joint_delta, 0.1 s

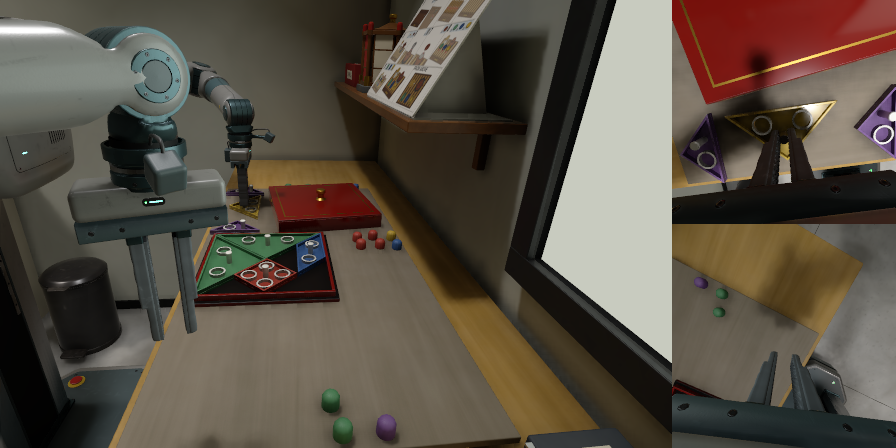R joints 100 76 -96 121 -86 92 -64, 469 -438 969, 0 0 -100, -95 -32 0, 22. L joints 83 61 -99 127 -102 80 -113, 465 306 838, 0 0 -100, 0 -100 0, 13. Torso joints 679. Base. Camera 598 -801 1247, 12 91 -40, 99 -12 4

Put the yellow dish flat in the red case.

L503500503501505502502495 B500500500
